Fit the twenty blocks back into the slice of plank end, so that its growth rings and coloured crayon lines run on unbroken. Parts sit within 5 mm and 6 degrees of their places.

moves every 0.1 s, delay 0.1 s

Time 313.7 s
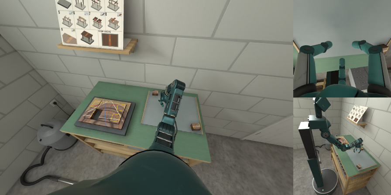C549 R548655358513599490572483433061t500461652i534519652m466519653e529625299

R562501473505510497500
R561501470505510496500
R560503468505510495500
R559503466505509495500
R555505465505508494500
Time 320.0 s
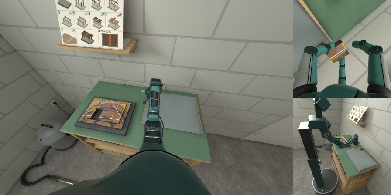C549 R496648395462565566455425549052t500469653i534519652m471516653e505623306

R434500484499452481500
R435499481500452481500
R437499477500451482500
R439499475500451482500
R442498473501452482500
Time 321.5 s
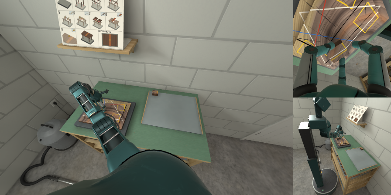C549 R412650352515598489512487402052t500469653i534519652m471516653e450607295

R484507487502482494500
R493508494501491497500
R498508497
R500505500
R500502500
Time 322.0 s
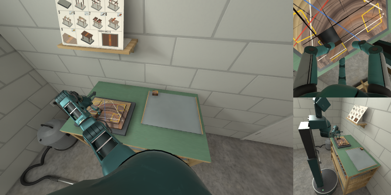C549 R406654348526597496533487407052t500469653i534519652m471516653e447607292

hold
hold
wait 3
R500502500
R500505500501501501500
R500510500
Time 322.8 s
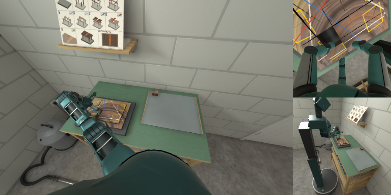C549 R406655348525597496533488406052t500469653i534519652m471516653e448608291

R500514500
R500517500
R500517499
R500513499
R500508498
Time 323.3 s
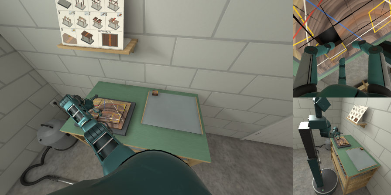C549 R406662347524597496532488406052t500469653i534519652m471516653e448609291

R500504498
R500502498
hold
R500500499
hold
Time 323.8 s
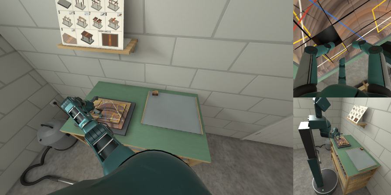C549 R406664347524597497532489406052t500468653i534519652m472516653e449610290

hold
Rt500486500m490506500
Rt500485500m491505500
Rt500485499m491505500
Rt500494499m493504499
Rt500501500m498501500
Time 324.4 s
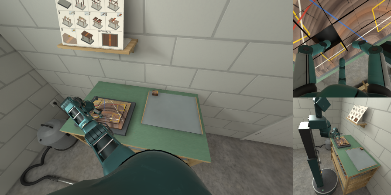C549 R406664347524597496532488406069t500453652i534519652m463522653e449610290

Rt500504500
Rt500504500m502499500
hold
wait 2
R501493500t500496500i507504500m497502500
R501486501
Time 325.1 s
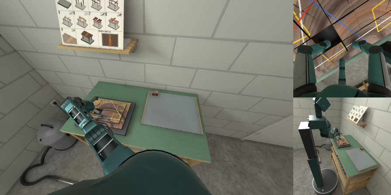C549 R406663347524597496532488406068t500456652i535520652m463522653e449610290

R504480504500501500500t500497500
R509480509500503500500
R519487519501506501500
R529496529501509502500
R541501539502512503500
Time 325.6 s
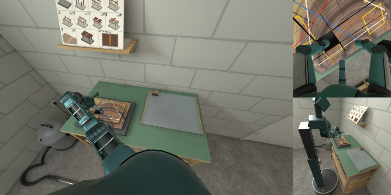C549 R411656352523597496527490404076t500454652i540523652m460523652e452609295

R548501545503513503500
R552501547504514504500
R553501547505513504500
R555500546507513504500
R555500545508512504500
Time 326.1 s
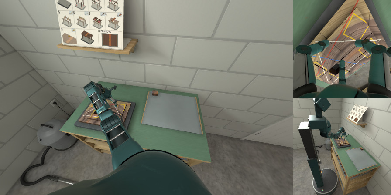C549 R439656377515599499502498400076t500454652i540523652m460523652e465610305

R556500543509511504500
R557499542510510503500
R558499540511508503500
R559498539512507502500
R560498537512507502500
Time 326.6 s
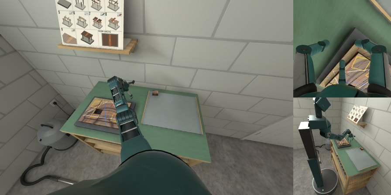C549 R465656397510599512487513402076t500454652i540523652m460523652e481611312

R561498536513506501500
R562499534514505501500
R563499531515504500500
R564500527516503499500
R564501523516502498500
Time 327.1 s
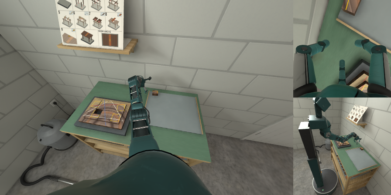C549 R500655416511593536477537410076t500454652i540523652m460523652e497613314

R559504517514501498500
R551506512512501498500
R537509507508501498500
R523511504505500498500
R511512501503500498500
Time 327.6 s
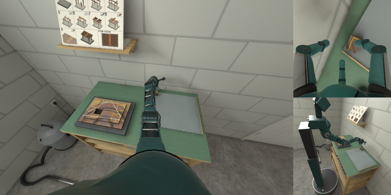C549 R523658423514585551478553418076t500454652i540523652m460523652e507615313

R503511500
R500507500
hold
hold
hold
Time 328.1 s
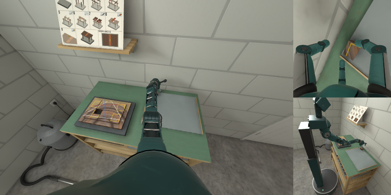C549 R524662423515584552478554419076t500454652i540523652m460523652e508615313

hold
R500506500500500501500
R500512501
R501515501
R500514501501500500500
R500511500
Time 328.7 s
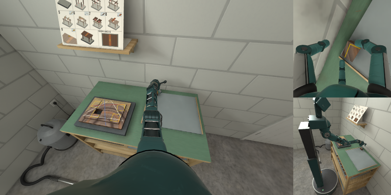C549 R524666423514584552477554419076t500454652i540523652m460523652e508613314

R499506500
R500501500
hold
hold
hold
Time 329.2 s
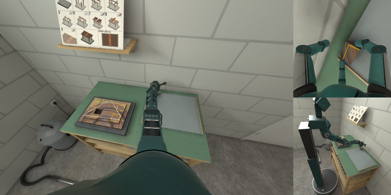C549 R524668423514584553477555420076t500454652i540523652m460523652e508613315

Ri493496500m506496500
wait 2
Ri496498500m504498500
Ri495497500m505497500
Ri493496499m507496499
Ri491495499m509495498
Ri490494498m510494497
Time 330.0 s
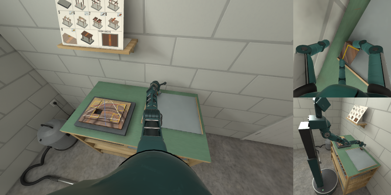C549 R524668423514584553477555420068t500454652i535520653m465520653e508613315

Ri489494498m511494497
Ri489493497
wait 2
R500493500
R500485500
R500477500
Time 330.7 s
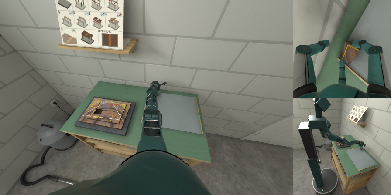C549 R524665423514583553477555420067t500454652i534520653m465520653e508614314

R498474500
R491473501499500500500
R483475501499501499500
R470476501498501499500
R459478500497502499500
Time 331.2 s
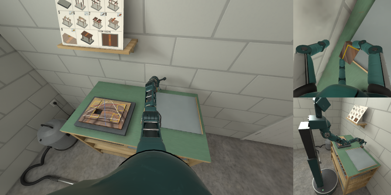C549 R519654423515584552477554419067t500454652i534520653m465520653e504615313

R447479495496503498500
R440483489495504498500
R436488482495504498500
R437493478495504498500
R438498473495505499500
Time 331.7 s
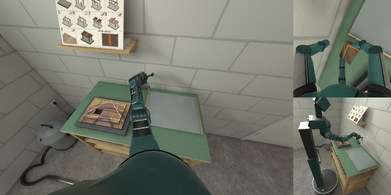C549 R488646417521587544474548416067t500454652i534520653m465520653e487612313

R439500471496505499500
R440502469497504499500
R441503467498503499500
R443503465499503499500
R443503463500502499500
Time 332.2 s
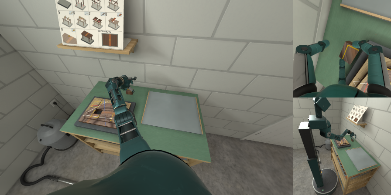C549 R460646403525589539469545417067t500454652i534520653m465520653e469612306

R444503462501502499500
R445502461502501500500
R446501460503500501500
R447502459503499501500
R447502458504499501500
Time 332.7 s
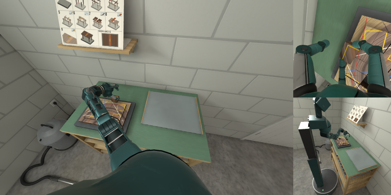C549 R432647383526587542468549419067t500454652i534520653m465520653e455613295

R450501459505498502500
R456502462504497502500
R464503467503497502500
R475504477503498502500
R484506485
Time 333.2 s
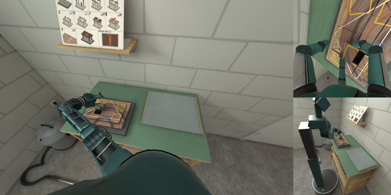C549 R410649364521584549469554422067t500454652i534520653m465520653e446613284

R493508493
R497507497
R500505500
R500502500500499500500
hold
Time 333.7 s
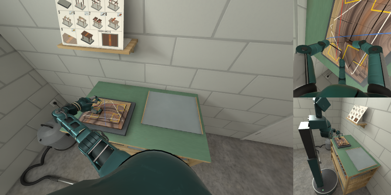C549 R406652361520584551469555422067t500454652i534520653m465520653e445612282

hold
hold
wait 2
R500501501
R500504502
R500507502
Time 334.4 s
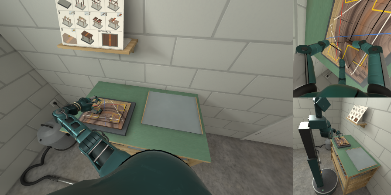C549 R406653362520584551470555422067t500454652i534520653m465520653e445612283

R500510500
R500511499
R500511499
R500509500
R500507501
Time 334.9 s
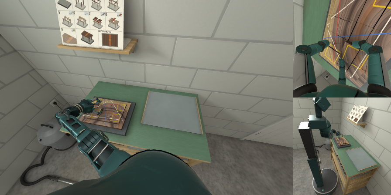C549 R406658362520584551470555422067t500454652i534520653m465520653e444612283

hold
R501501500
hold
R500501500
R500500500
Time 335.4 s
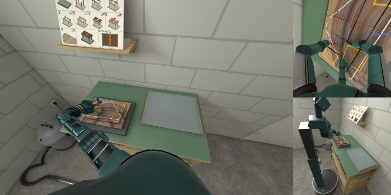C549 R406659362520584551470555422067t500454652i534520653m465520653e444611283

hold
hold
Ri506504500m494504500
Ri511506500m489506500
Ri511506500m489506500
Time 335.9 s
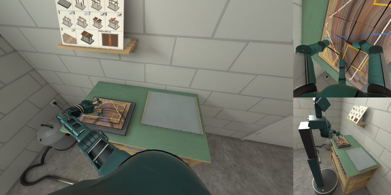C549 R406659362520584551470555422074t500454652i538522653m461522653e444611283

Ri506504500
R500501500i502501500m497502500
Ri498499500m501499500
Ri495497500m505497500
Ri491495499m508495500
Ri490494499m510494500
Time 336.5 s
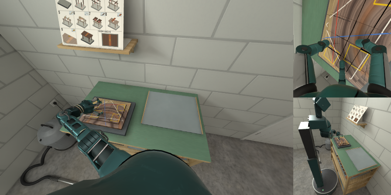C549 R406659362520584551470554422075t500454652i539523653m460523653e444611283

Ri497498500m509495500
Ri503502500m499500500
Ri505503500m495503500
R500498500t500501500
R501491500500501500500t500495500i507504500m491505500
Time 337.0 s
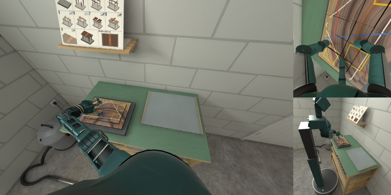C549 R406658362520584551470555422073t500454652i539522652m462522653e444611283

R504482500498503500500t500490500i511506500m488507500
R510468501494507500500t500489500i511506500m489507500
R517456501490511499500
R522448500486514499500
R525449499484514499500
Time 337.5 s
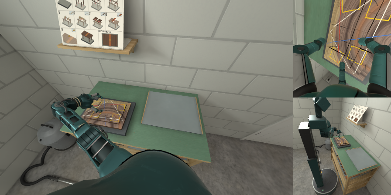C549 R413642362527589537459545421098t500443652i550529652m450529653e443605288

R520459498486510499500t500499500
R513474498491506499500
R506488499495503500500
R502495500
hold
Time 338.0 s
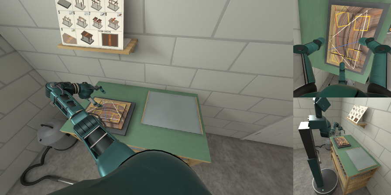C549 R419630361530593520451533420099t500442652i550529652m450529653e443597294

hold
hold
hold
hold
hold
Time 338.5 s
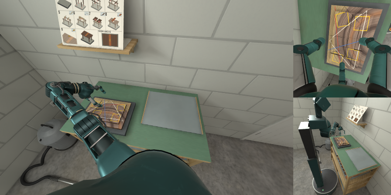C549 R419630361530593520451533420099t500442652i550529652m450529653e443597294

hold
hold
hold
hold
hold
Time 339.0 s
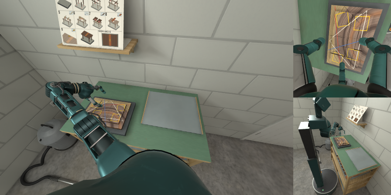C549 R419630361530593520451533420099t500442652i550529652m450529653e443597294

done
